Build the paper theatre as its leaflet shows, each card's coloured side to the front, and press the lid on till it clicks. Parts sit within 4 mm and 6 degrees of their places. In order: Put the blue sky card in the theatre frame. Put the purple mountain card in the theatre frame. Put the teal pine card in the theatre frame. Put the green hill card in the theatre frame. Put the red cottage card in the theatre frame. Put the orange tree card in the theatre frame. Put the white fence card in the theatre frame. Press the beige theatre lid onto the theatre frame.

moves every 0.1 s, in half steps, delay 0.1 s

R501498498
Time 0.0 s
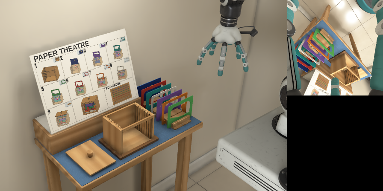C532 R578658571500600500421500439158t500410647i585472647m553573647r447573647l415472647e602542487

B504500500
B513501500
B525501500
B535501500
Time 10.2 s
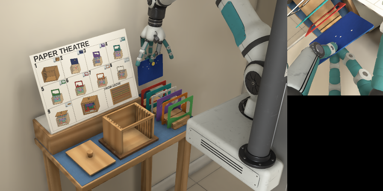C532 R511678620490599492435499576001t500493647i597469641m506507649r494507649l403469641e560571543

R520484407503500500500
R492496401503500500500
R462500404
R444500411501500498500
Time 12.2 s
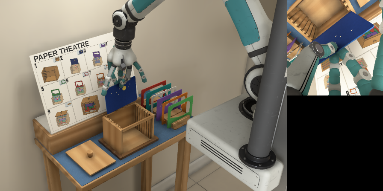C532 R481676558491600500435494576000t500492647i594470643m506506649r494506649l406470643e553552510

R502518501
R501516498
R501514496
R502512497
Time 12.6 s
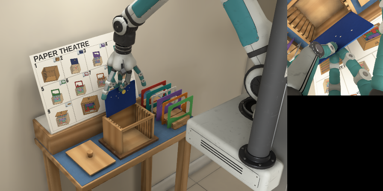C532 R481680558490600501435493576000t500492647i594470643m506506649r494506649l406470643e551553511

R506514502498502503500
R508520506496502505500
R511526506495500506500
R511536506495500506500
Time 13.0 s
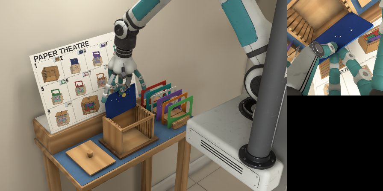C532 R481684558489599500436493577000t500492647i594470643m506506649r494506649l406470643e550555512

R509546504496500505500
R505552504
R503554500
R503544500
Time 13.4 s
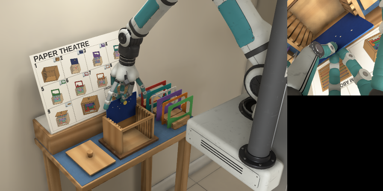C532 R482694559486599497436493577000t500492647i594470643m506506649r494506649l406470643e547559517

R503532500
R503522500
R503516500m494494495r506494495
R503506500
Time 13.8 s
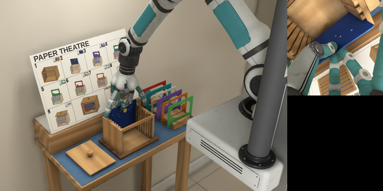C532 R482702559486599497436493577000t500492647i594470643m506506649r494506649l406470643e544563519

R503500500
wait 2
Rt500503499m497497498r503497498
Rt500499500m500500501r500499500
Rm500501500r500501500
